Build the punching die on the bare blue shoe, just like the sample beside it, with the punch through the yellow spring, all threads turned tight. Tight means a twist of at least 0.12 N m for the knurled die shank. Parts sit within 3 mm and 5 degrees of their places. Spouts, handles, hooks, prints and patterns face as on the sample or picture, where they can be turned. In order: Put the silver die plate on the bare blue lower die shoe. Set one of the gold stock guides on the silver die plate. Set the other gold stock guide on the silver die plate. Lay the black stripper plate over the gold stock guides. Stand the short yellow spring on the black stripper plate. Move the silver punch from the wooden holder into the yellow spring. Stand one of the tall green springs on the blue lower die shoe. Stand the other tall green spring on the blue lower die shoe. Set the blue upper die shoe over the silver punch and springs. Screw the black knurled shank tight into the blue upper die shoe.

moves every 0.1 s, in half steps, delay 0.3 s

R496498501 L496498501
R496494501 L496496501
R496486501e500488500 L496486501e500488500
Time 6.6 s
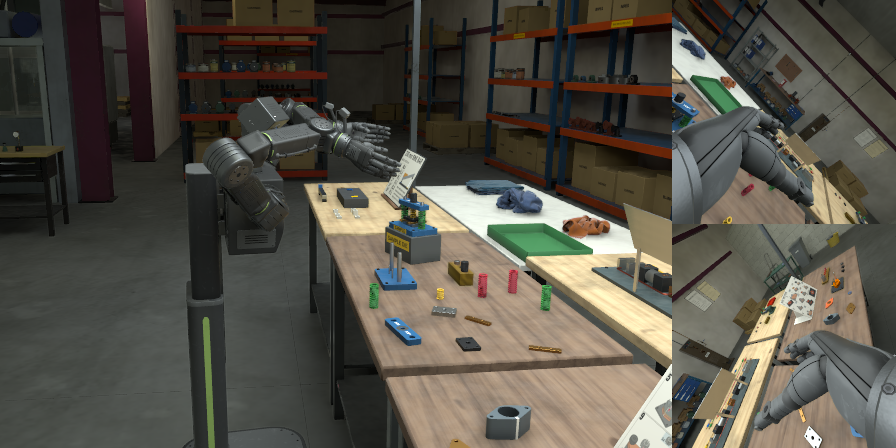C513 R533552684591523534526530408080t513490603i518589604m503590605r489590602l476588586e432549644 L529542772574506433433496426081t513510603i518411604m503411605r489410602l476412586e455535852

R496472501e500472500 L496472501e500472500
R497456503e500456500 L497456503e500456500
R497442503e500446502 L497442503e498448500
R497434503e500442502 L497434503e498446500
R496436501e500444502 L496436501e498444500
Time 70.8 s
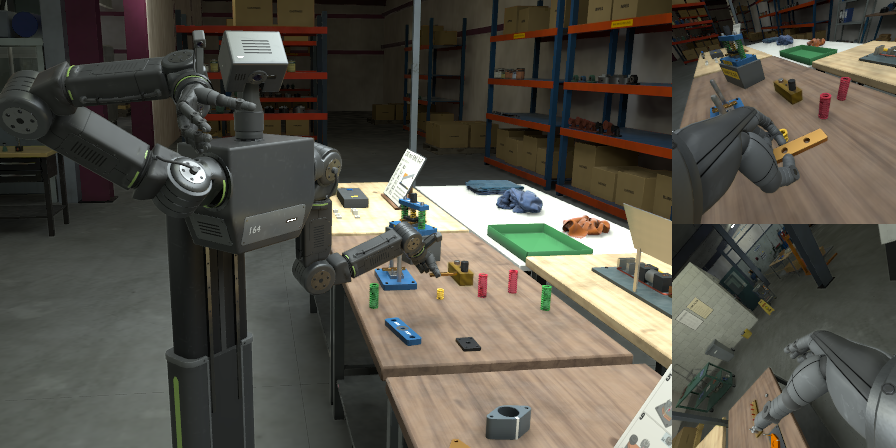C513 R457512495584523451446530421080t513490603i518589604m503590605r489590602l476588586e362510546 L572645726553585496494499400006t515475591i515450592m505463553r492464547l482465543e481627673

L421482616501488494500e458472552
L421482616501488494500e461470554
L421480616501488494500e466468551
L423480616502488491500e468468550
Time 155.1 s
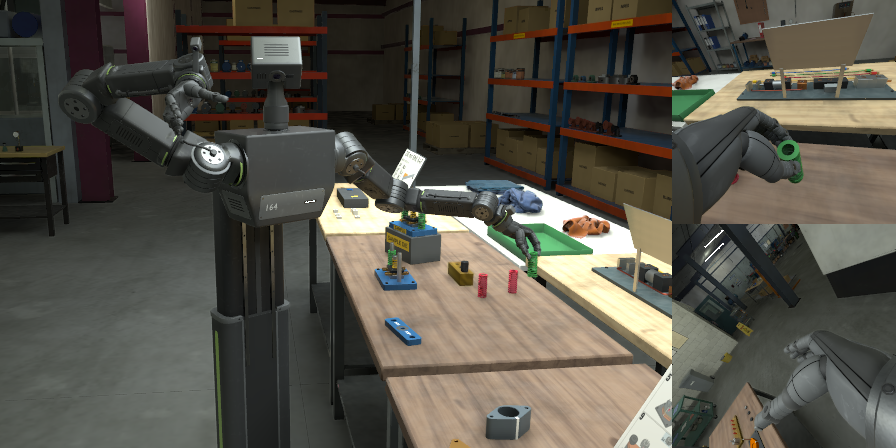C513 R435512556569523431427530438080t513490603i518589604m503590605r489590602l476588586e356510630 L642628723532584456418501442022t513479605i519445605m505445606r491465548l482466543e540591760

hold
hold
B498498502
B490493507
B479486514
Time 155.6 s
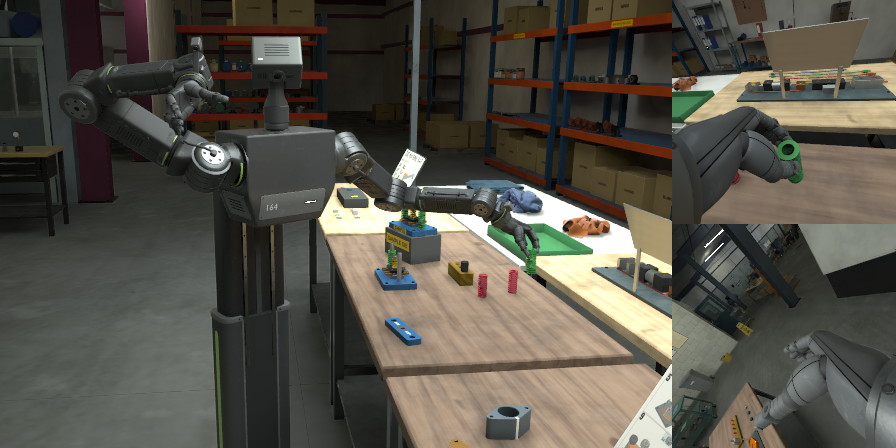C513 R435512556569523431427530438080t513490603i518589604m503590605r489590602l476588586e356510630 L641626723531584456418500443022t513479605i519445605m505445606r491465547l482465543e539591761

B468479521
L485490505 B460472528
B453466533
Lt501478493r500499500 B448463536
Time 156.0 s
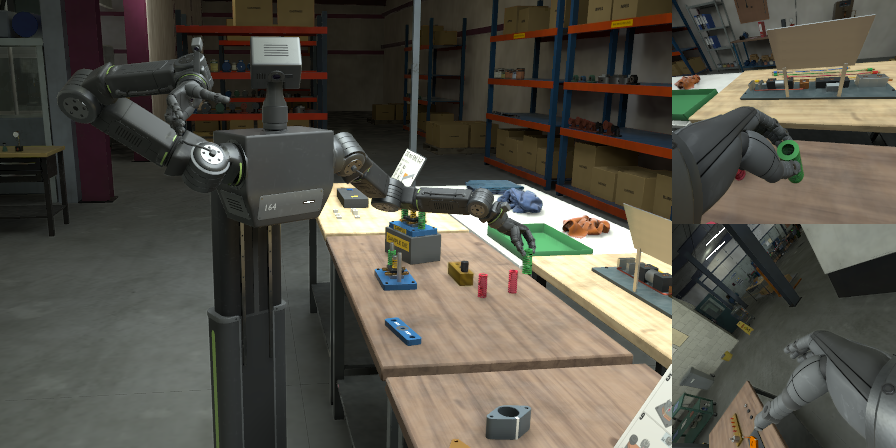C513 R435512557570524433428530437080t513490603i518589604m503590605r489590602l476588586e352510630 L638627727532584456419500441022t513479605i519445605m505445606r491464547l482465543e533591764

B445461538
B446461538
B449463536
B454468532
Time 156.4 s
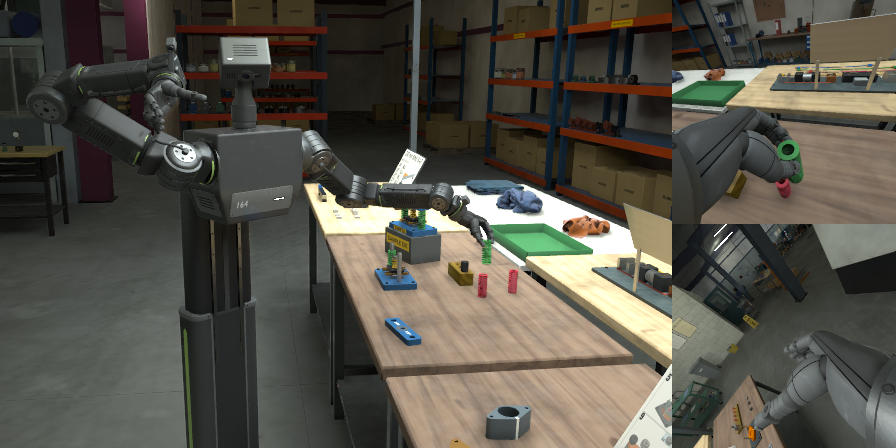C513 R422512564576523439435530430080t513490603i518589604m503590605r489590602l476588586e336511628 L610626751536584459425500434022t513479605i519445605m505445606r491464547l482465543e504591778

B461473528
B469479522
B480486514
B491493506
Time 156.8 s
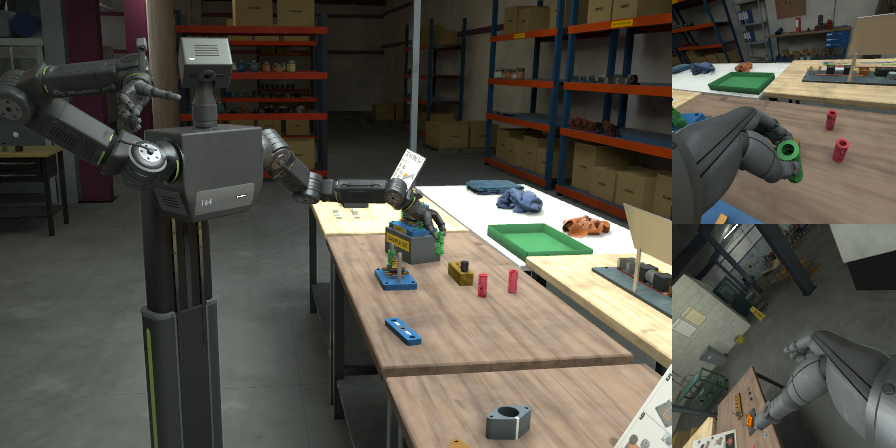C513 R410512569582523447442530424080t513490603i518589604m503590605r489590602l476588586e318510624 L577626775540584463432500427022t512479605i519445605m505444606r492464547l482465543e470591790

hold
hold
hold
hold
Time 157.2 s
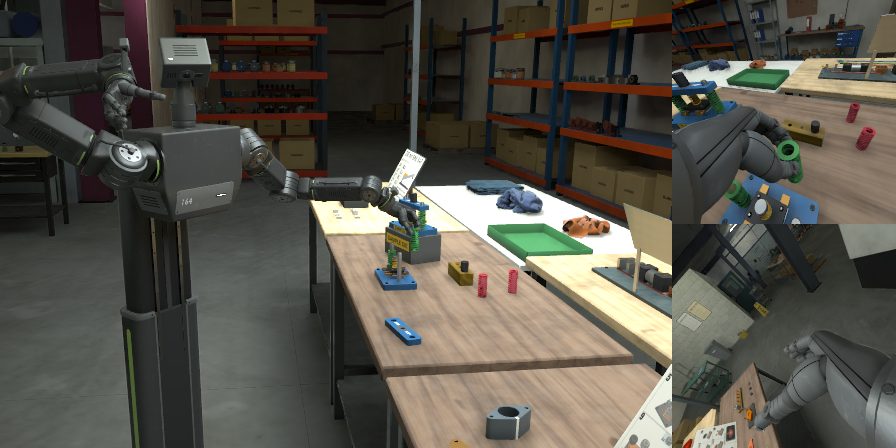C513 R404512570584523451446530421080t513490603i518589604m503590605r489590602l476588586e310510621 L561625784542584465435501424022t512479605i519445605m505444606r492464547l482465543e455591794

hold
hold
hold
hold
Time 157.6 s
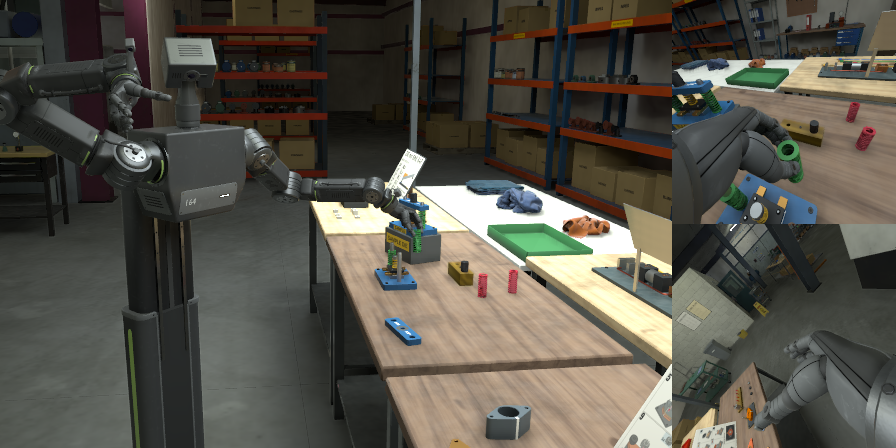C513 R407512570584524451446530422080t513490603i518589604m503590605r489590602l476588586e310510621 L564627783541584465435500424022t512479605i519445605m505444606r492464547l482465543e455591794

hold
hold
hold
hold
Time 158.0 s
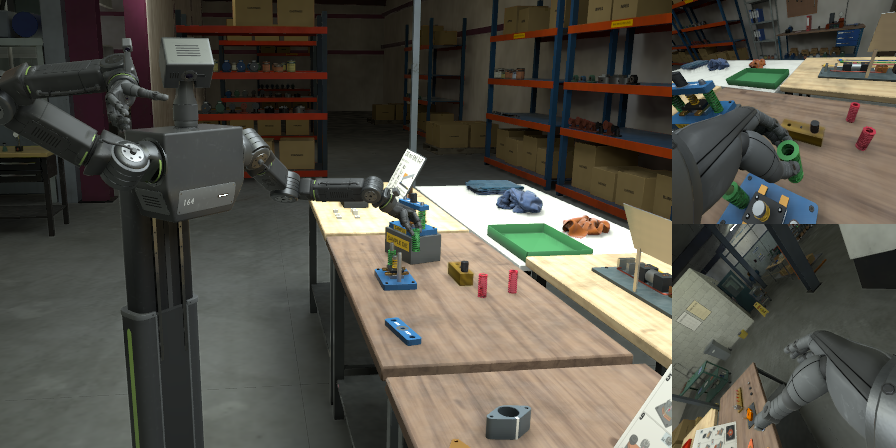C513 R405512570584523451446530422080t513490603i518589604m503590605r489590602l476588586e310510621 L563626783542584465435500424022t512479605i519445605m505444606r492464547l482465543e455591794

L488492494500502500500
L477488487500506500500
L456480477500512500500
L442474468500516500500
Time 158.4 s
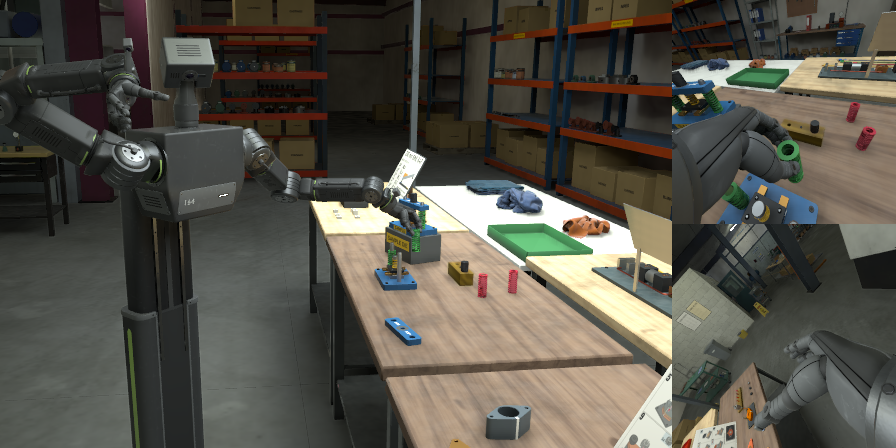C513 R406512570584523451446530422080t513490603i518589604m503590605r489590602l476588586e310510621 L563626784542584465435500424022t512479605i519445605m505444606r492464547l482465543e455591794

L435478467500516500500
L442486470500516500500
L458500479
L477508487498508500500e479498505
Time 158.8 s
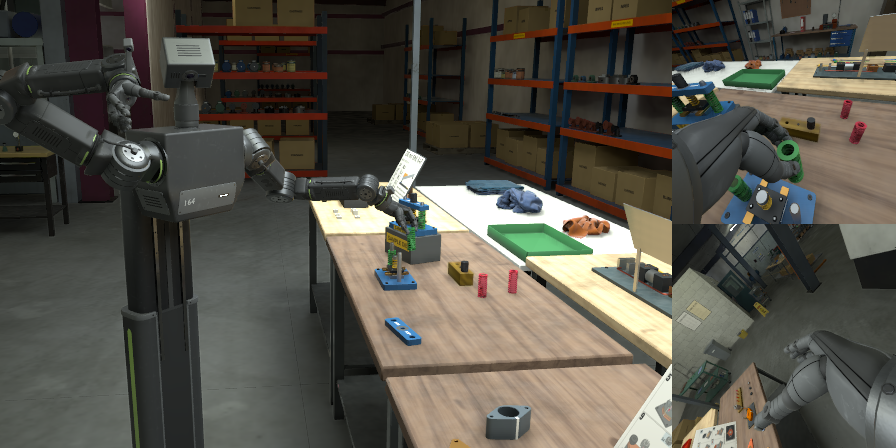C513 R406512570584524451446530422080t513490603i518589604m503590605r489590602l476588586e310510621 L557624780540584463431500427022t512479605i519445605m505444606r492464547l482465543e449591796

L490510492i499511496e490498502
L495506497e497496503
hold
hold
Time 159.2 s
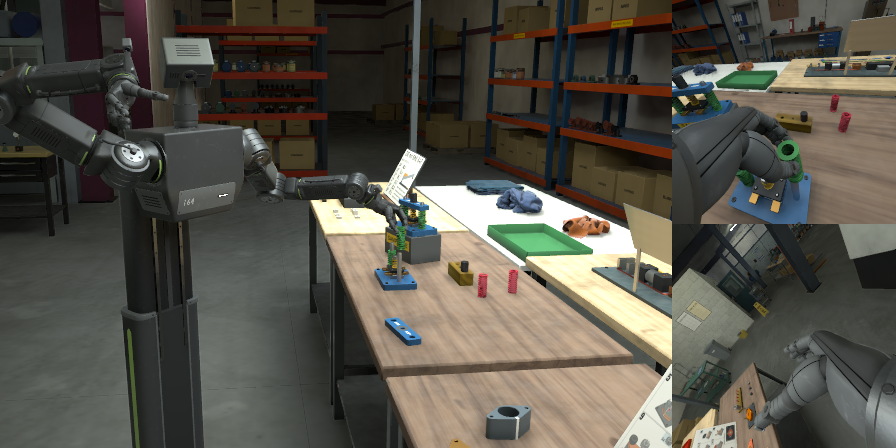C513 R405512570584523451446530422080t513490603i518589604m503590605r489590602l476588586e310510621 L549623776537584460426500432022t512479605i519445605m505444606r492464547l482465543e442592797

hold
L500500498505500503500
L502502500510500508500
L504508499512500510500
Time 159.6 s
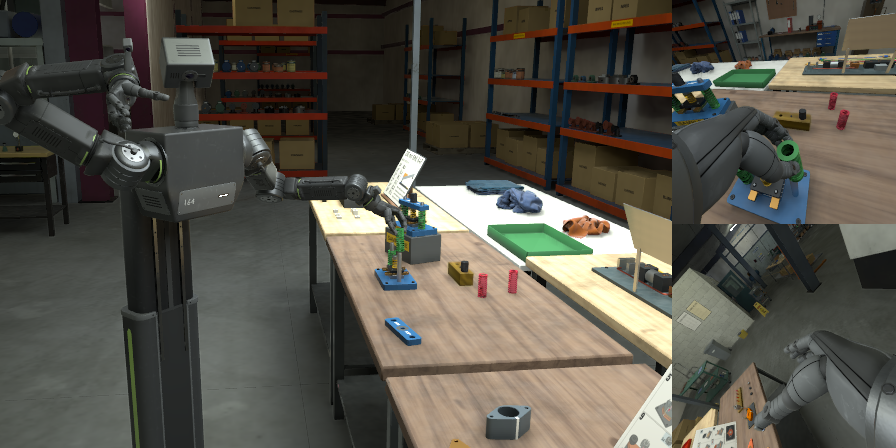C513 R406512570584523451446530422080t513490603i518589604m503590605r489590602l476588586e310510621 L549624776536584459426500433022t512479605i520445605m505444606r492464547l482465543e442591797

L504514499512500508500
L502522498509500504500
L500530498505500503500
L498542498
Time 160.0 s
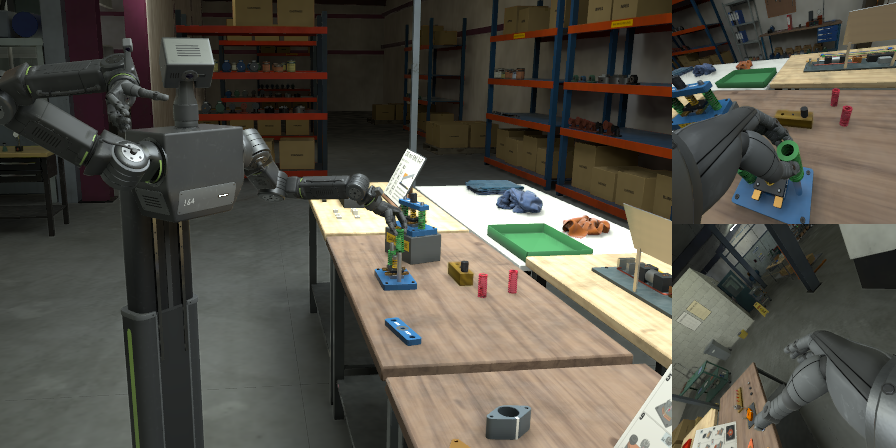C513 R406512570584523451446530422080t513490603i518589604m503590605r489590602l476588586e310510621 L549625776533587463426500433022t512479605i520445605m505444606r492464547l482465543e444590797

L498554498
L498564500e499518488
L500568500e501520487
L500568500e501520485
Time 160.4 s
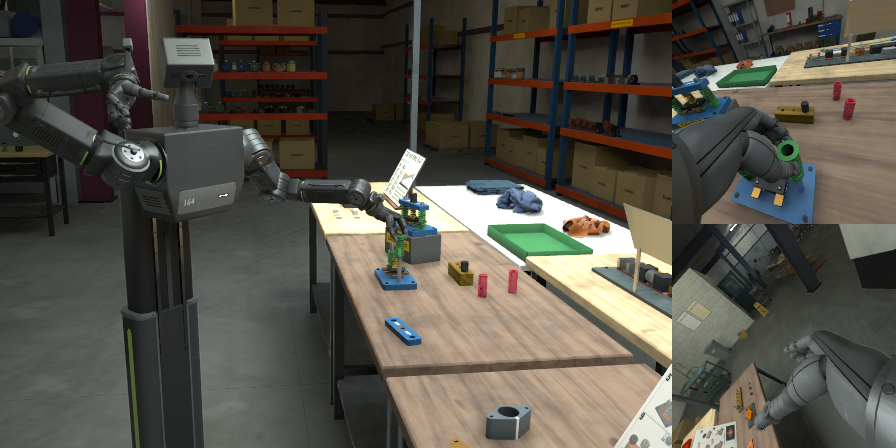C513 R406512570584523451446530422080t513490603i518589604m503590605r489590602l476588586e310510621 L549631776531589466426501433022t512479605i520445605m505444606r492464547l482465543e445591796

L498566500e500524484
L498554498e500522484
L498544498e501518487
L498528498
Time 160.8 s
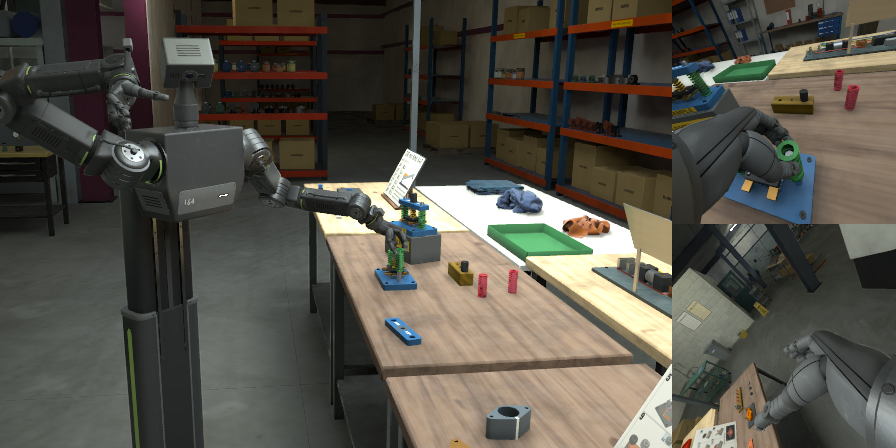C513 R406512570584523451446530422080t513490603i518589604m503590605r489590602l476588586e310510621 L550642776532589466426501433022t512479605i520445605m505445606r492464547l482465543e445595794

L498518500t503478493m500511496
hold
hold
hold
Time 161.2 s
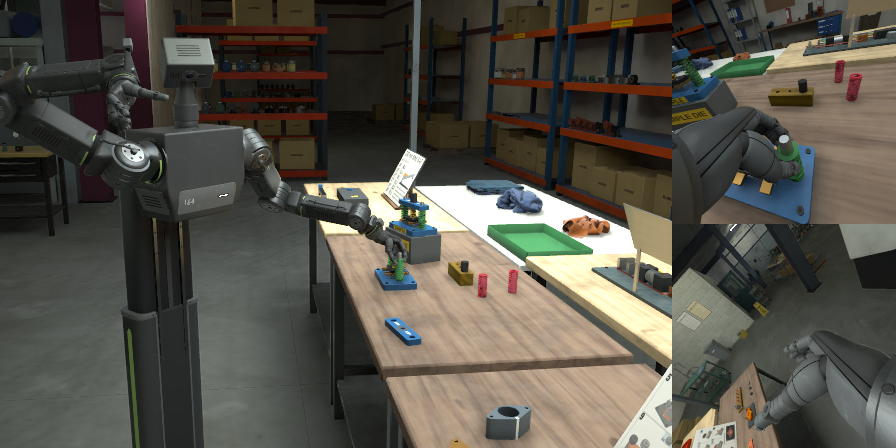C513 R406512570584524451446530422080t513490603i518589604m503590605r489590602l476588586e310510621 L549650776531589466426501433022t512479605i520445605m505444606r492464547l482465543e445598792

hold
L500498500t502488497i499506498m500506498
Lt499500500i500501500m500501500
Lt500501500i500499500m500499500
L498494500t500501500i500498500m500498500
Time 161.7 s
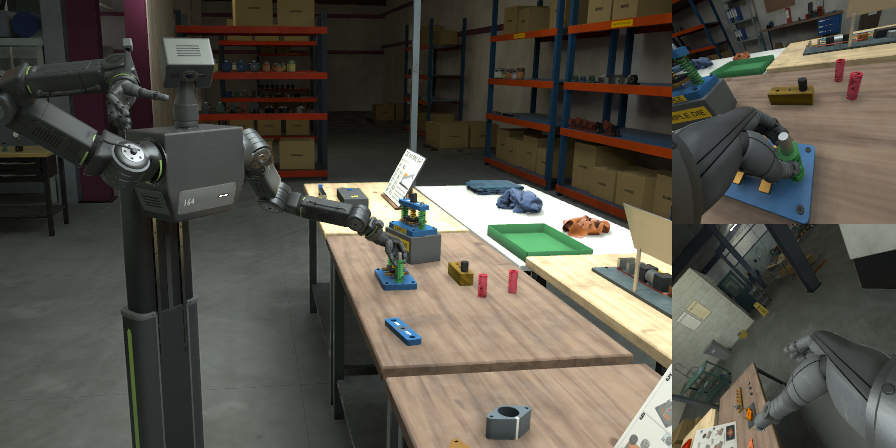C513 R406512570584523451446530422080t513490603i518589604m503590605r489590602l476588586e310510621 L549651776532589466426501433022t512479605i520445605m505444606r492464547l482465543e445598792

L498482500t500501500i500498500m500497500
L498464498t500502500i500497500m500497500
L500436498t501507499i500492500m500492499r500501503l500501503
L499412494t501511499i500487500m500488499
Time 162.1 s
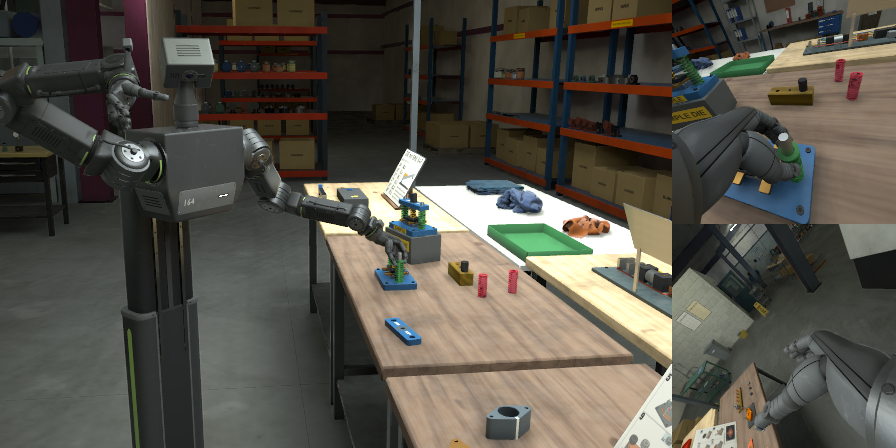C513 R406512570584523451446530422080t513490603i518589604m503590605r489590602l476588586e310510621 L549650776532589466426501433026t512482605i520443605m505442606r492464547l482465543e445598792

L498408480500502500500t501512500i500486500m500486499r500502506l501502505e501466522
L495422458500506500500r500500503l500500503
L492454426500510500500r500499503l500500502
L488486400500514500500m500499500r500500502l500500501
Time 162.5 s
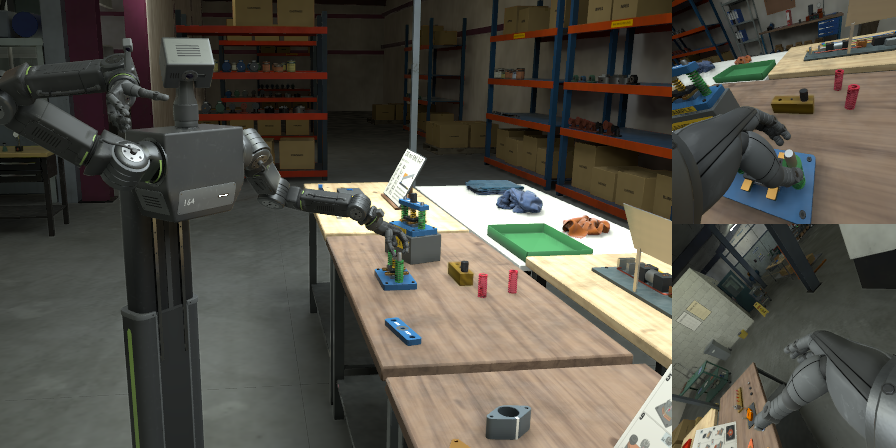C513 R406512570584523451446530422080t513490603i518589604m503590605r489590602l476588586e310510621 L549639776532589466426501433045t512490604i520433605m505432606r492465550l482466545e445595794

L485510380498516500500l500500501e521520483
L484522374498518500500l500500501e526522480
L483526371498518500500r500501501l500500501e532524477
L485526368498520500500
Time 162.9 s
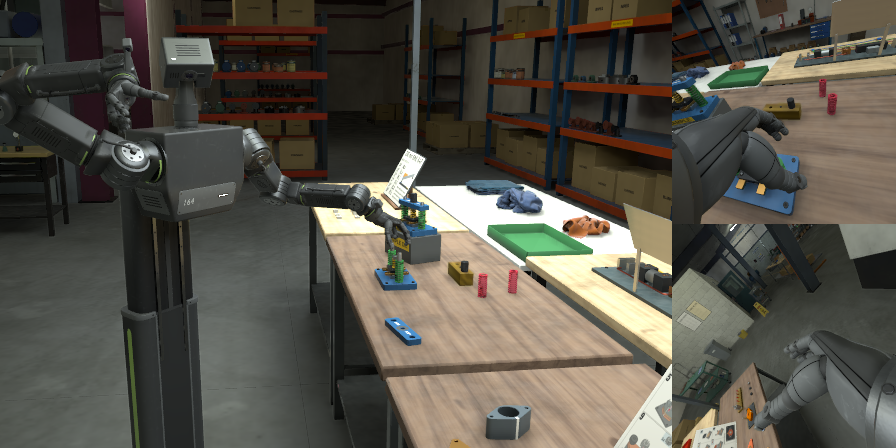C513 R405512570584523451446530422080t513490603i518589604m503590605r489590602l476588586e310510621 L548632763530589465422501437058t513496605i520426605m505425605r492465554l482466548e446593795

L485526368498520500500
L485526368498520500500r500500501
L483526371500518500500l501501501
L483526369500518500500e539538446
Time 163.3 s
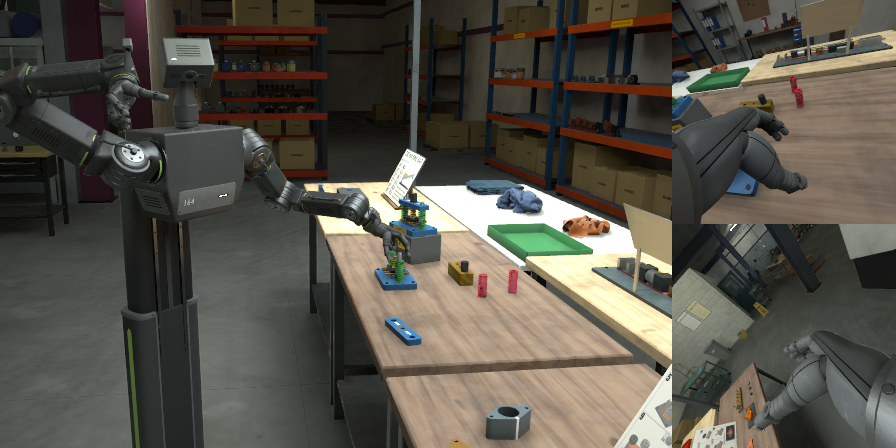C513 R406512570584524451446530422080t513490603i518589604m503590605r489590602l476588586e310510621 L545637741526588461416500446058t513496605i520426605m505426605r492466555l482466549e451598791

L483526369498518500500
L483526369498520500500
L485526370498520500500
L486530374498518500500
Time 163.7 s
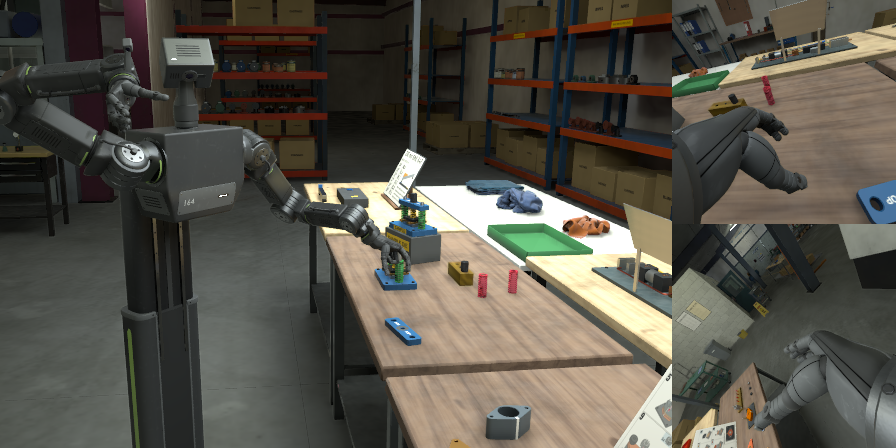C513 R406512570584524451446530422080t513490603i518589604m503590605r489590602l476588586e310510621 L542641719522589459411501455058t513496605i520426605m505426605r492466556l482467550e458604782

L490538383498516500500
L497548396498512500500
L505558413e514528425
L511562430500504500500
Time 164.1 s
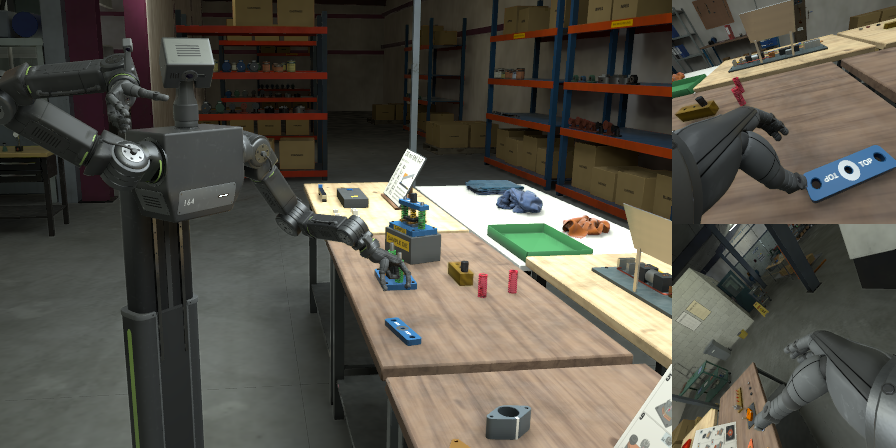C513 R406512570584524451446530422080t513490603i518589604m503590605r489590602l476588586e310510621 L540646697517588456407500464058t513496605i520426605m505426605r492466556l482467550e463612770

L512554452
L509542467
L505524485
hold
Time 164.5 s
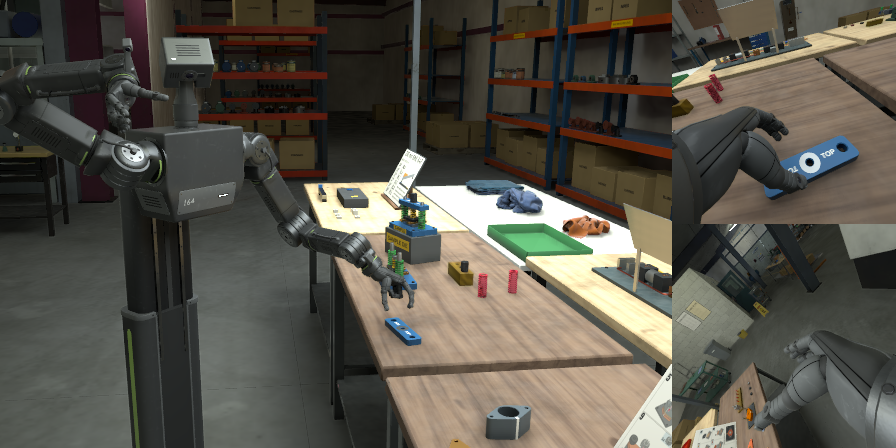C513 R406512570584524451446530422080t513490603i518589604m503590605r489590602l476588586e310510621 L540656683515588456405500469058t513496605i520426605m505426605r492466556l482467550e466617757

hold
hold
hold
hold
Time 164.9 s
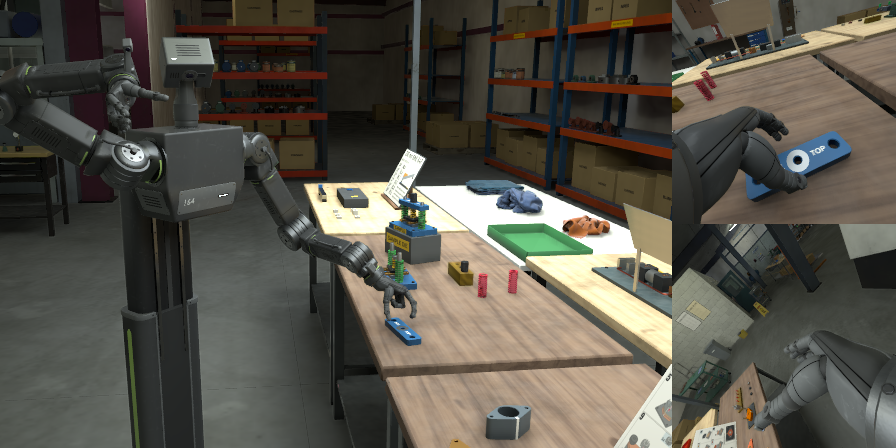C513 R406512570584524451446530422080t513490603i518589604m503590605r489590602l476588586e310510621 L542660679515588456405500469058t513496605i520426605m505426605r492466556l482467550e466619752

hold
L498500502
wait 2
L500508500
L500516498
L501530496
L503538493
L504538491
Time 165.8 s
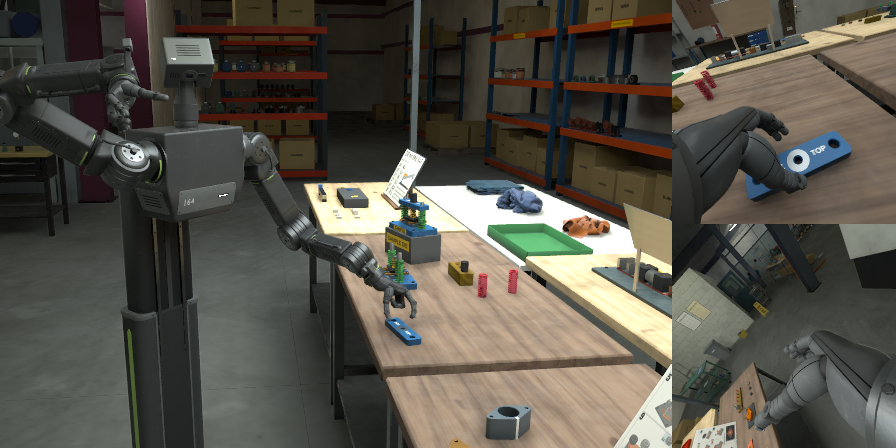C513 R406512570584524451446530422080t513490603i518589604m503590605r489590602l476588586e310510621 L542660680515588456405500469058t513496605i520426605m505426605r492466556l482467550e466619752

L503532493
hold
L498508500
hold
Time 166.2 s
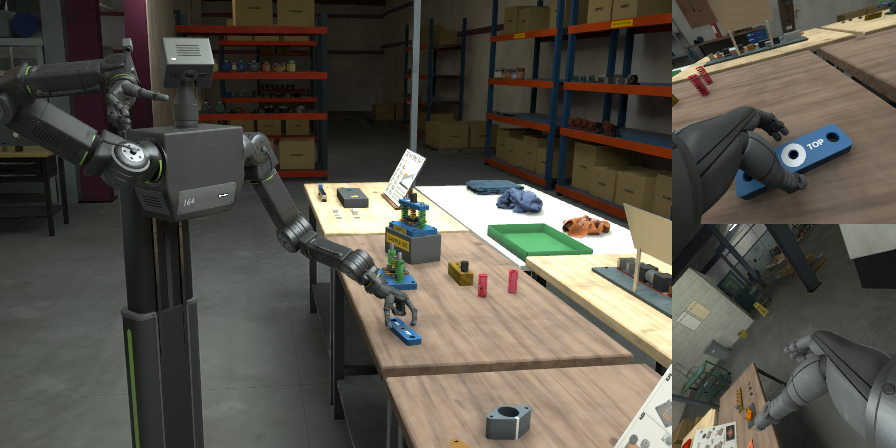C513 R406512570584524451446530422080t513490603i518589604m503590605r489590602l476588586e310510621 L542666678515588456405500469058t513496605i520426605m505426605r492466556l482467550e465620749

hold
Lt500496500i500505500m500505500
hold
Li500505500m500505500
Lt500496500i500505500m500505500
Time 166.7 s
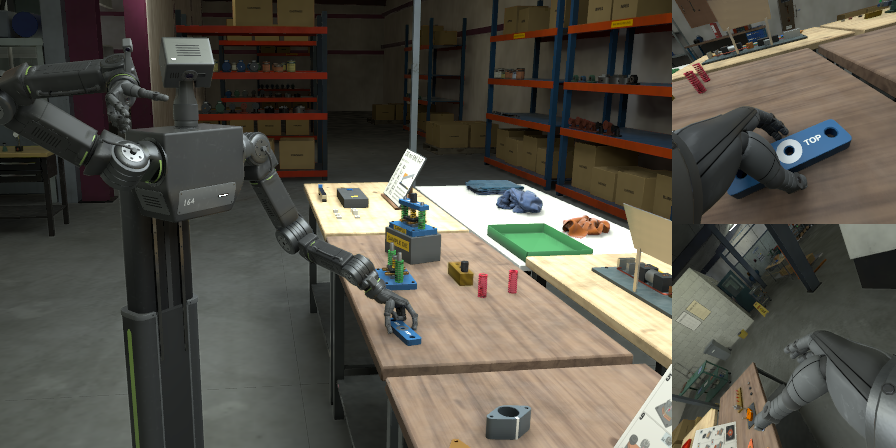C513 R406512570584524451446530422080t513490603i518589604m503590605r489590602l476588586e310510621 L542669678515588456405500469058t513496605i520426605m505426605r492466556l482467550e465620747

Li500505500m500505500
Lt500497500i500505500m500505500
Lt500496500i500499500m500505500
Lt500496500i500498500m500505500
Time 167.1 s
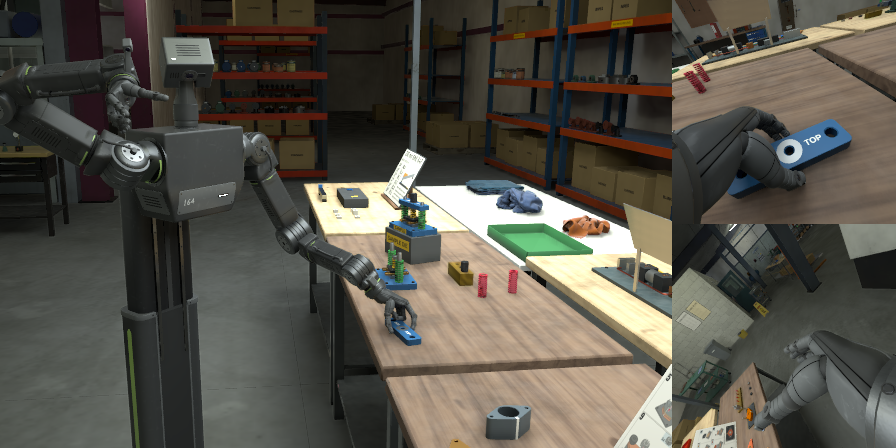C513 R406512570584524451446530422080t513490603i518589604m503590605r489590602l476588586e310510621 L542669678515588456405500469048t513492605i520432605m505431605r492466556l482467550e465620747

Lt500493499i499504499m500503499
Lt502475494i499514497m499512496r500500498l500500498
Lt504460485i498522494m499520492
Lt504459484i498521495m499521492r500500497
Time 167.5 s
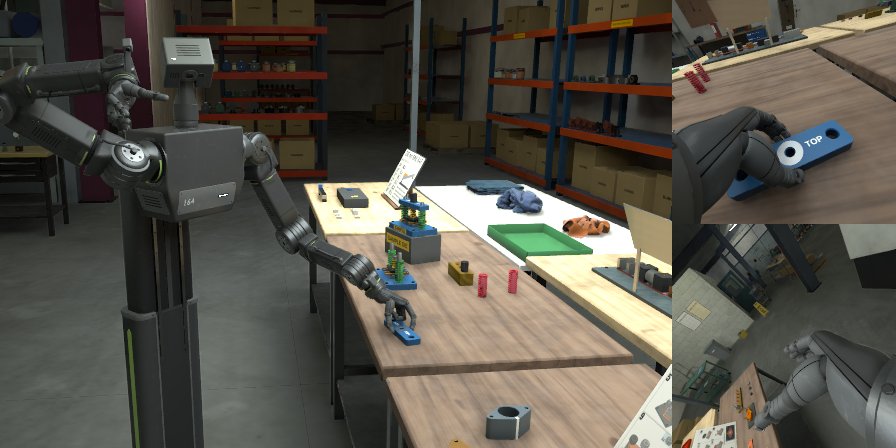C513 R406512570584524451446530422080t513490603i518589604m503590605r489590602l476588586e310510621 L542669678515588456405500469042t513489605i520433605m506436606r492466556l482467550e465620747

Lt503468490i498517497m499517495l501500498
Lt503470491i498516497m499516495r500500498
Lr500500498l501500498
Lt503467489i499518496m500517494r500500498l500500498
L498494502t504463486i499520495m500519493r500500498
L497482503t503464487i499519495r500500498l500500498
L487460507500504500500t502469490i498516496m500516494r500500498
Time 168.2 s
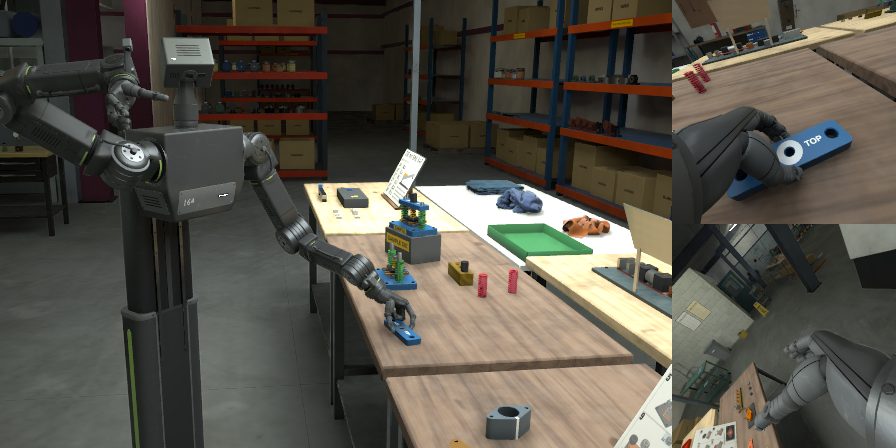C513 R406512570584524451446530422080t513490603i518589604m503590605r489590602l476588586e310510621 L542669678515588456405500469038t513486605i519436605m505436605r492466551l483467546e465620747

L474428512498508498500t504465487i498518495m499518493r500499498l500499499e502486545
L455404520498512498500t506461485i498521494m499521492l500499499e502480565
L440386526498514500500t507457482i498523494m499523491e501472576
L431372532500516500500r499499499l500499499e501466580
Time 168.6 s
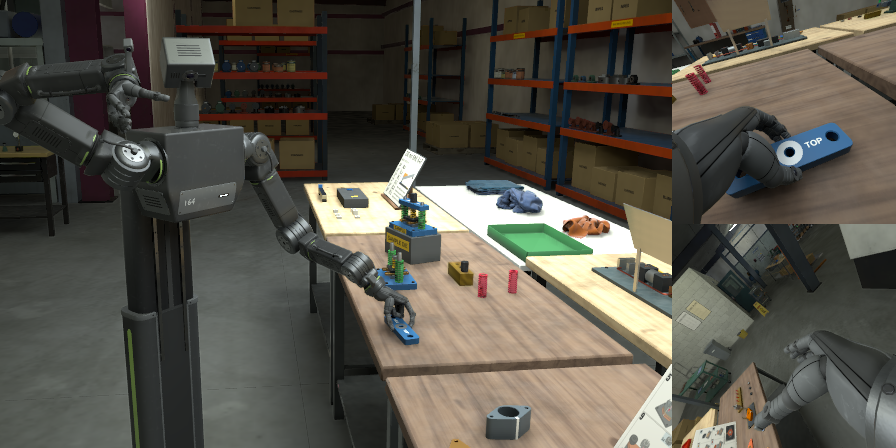C513 R406512570584524451446530422080t513490603i518589604m503590605r489590602l476588586e310510621 L541666678514589456405500470038t511486604i520436605m506436605r492466549l482467544e465620748

L427366533500518500500i498522493e503460577
L429370532500520500500t507457481i498522493m500522491e506458572
L433378529500518500500e508456564
L442396523500516500500e509462551
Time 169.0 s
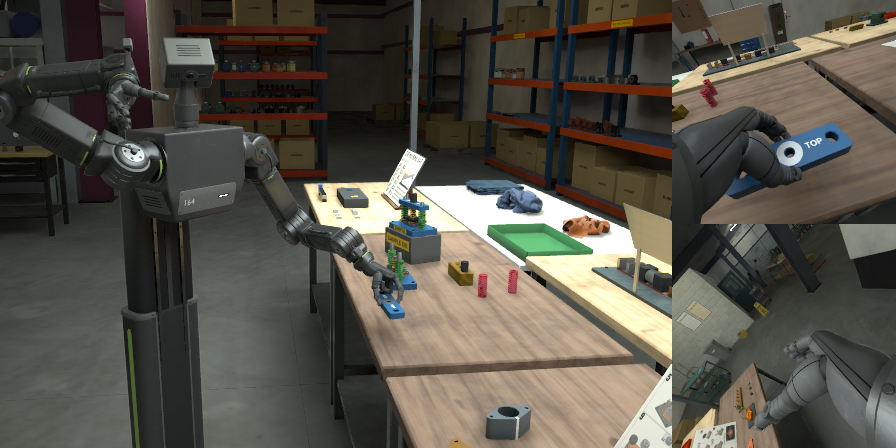C513 R406512570584523451446530422080t513490603i518589604m503590605r489590602l476588586e310510621 L532647682511588454403500477037t511487605i520437605m505437605r492465548l482466543e464616760

L453420519e510470537
L468448513500506500500e507480523
Le505490511
hold
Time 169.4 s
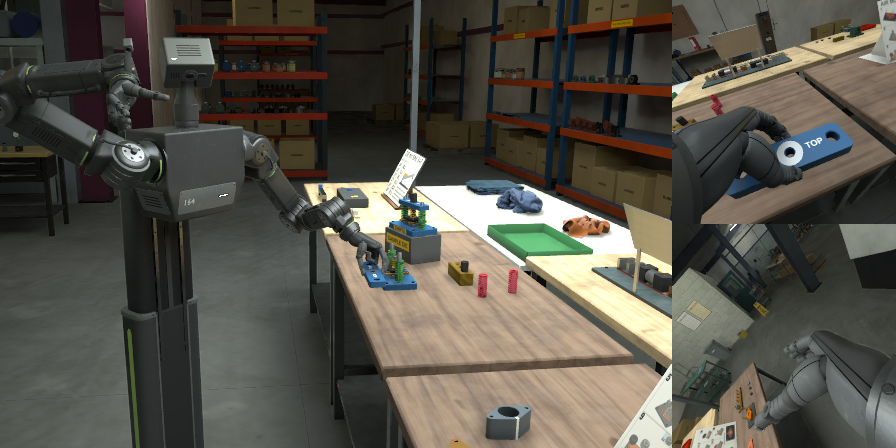C513 R406512570584524451446530422080t513490603i518589604m503590605r489590602l476588586e310510621 L521629687507588454401500486037t511487605i520437605m506437605r491465547l482465543e465610771

L498494500
hold
hold
hold
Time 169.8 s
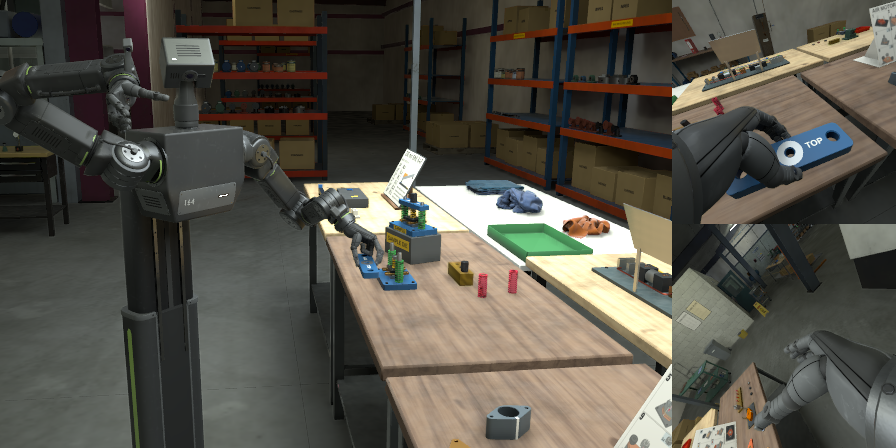C513 R406512570584524451446530422080t513490603i518589604m503590605r489590602l476588586e310510621 L519625688506588454401500488037t511487605i520437605m506437605r491465547l482465543e466607774

B498504500
B495512500
B491522500
B487531500
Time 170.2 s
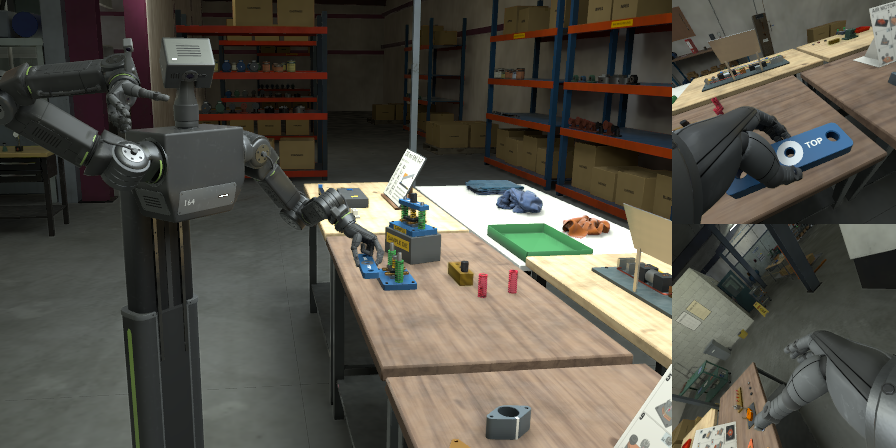C513 R406512570584524451446530422080t513490603i518589604m503590605r489590602l476588586e310510621 L519625688506588454401500488037t512487605i520437605m506437605r491465547l482465543e466607774

B484539500
L500498510t508457481r500499499l500499500 B481546499
B479553499
B476558500
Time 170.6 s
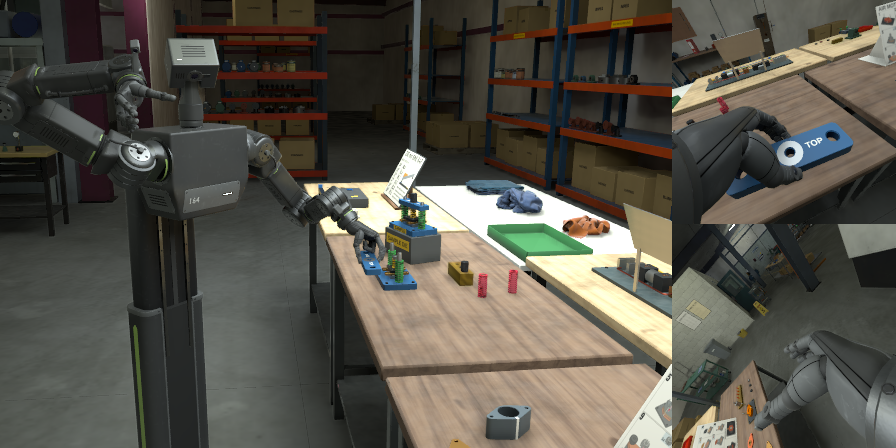C513 R408512579584524451446530422080t513490603i518589604m503590605r489590602l476588586e312510630 L521624697506588454401500488037t512487605i520437605m506437605r491465547l482465543e468607782

B474562500
B473565500
B473567499
B472567499
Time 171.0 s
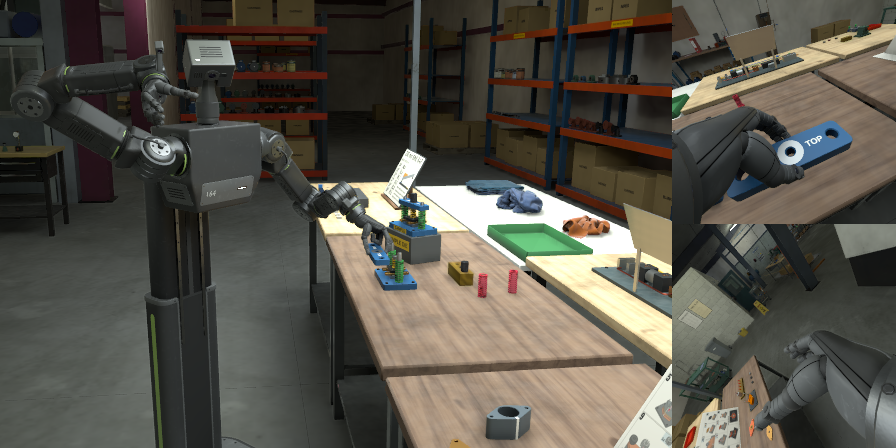C513 R415512603584524451446530422080t513490603i518589604m503590605r489590602l476588586e319510651 L528625721506588454401500488037t514486605i520437605m506437605r491464547l482465543e475608804

B472566499
B474564500
B475561500
B477556500
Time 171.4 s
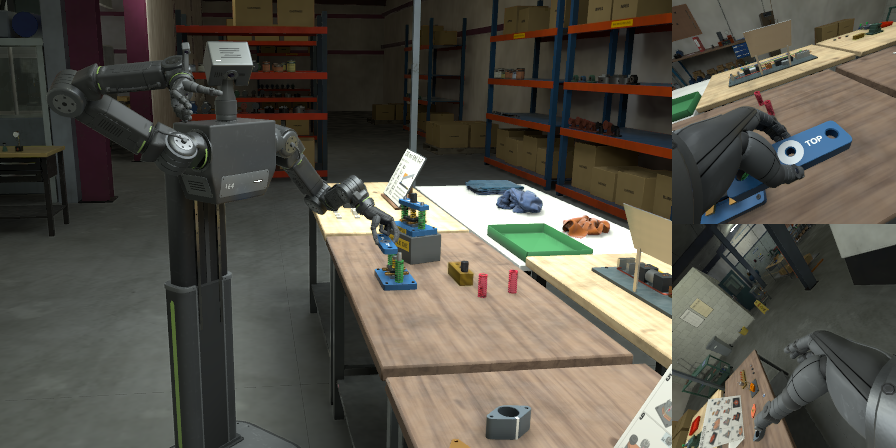C513 R423512632584524451445530422080t513490603i518589604m503590605r489590602l476588586e327510680 L536625750506588453401500488037t514486605i520437605m506437605r491464547l482465543e483608832

B479551499
B482544500
B485536500
Lt504457481 B489528500
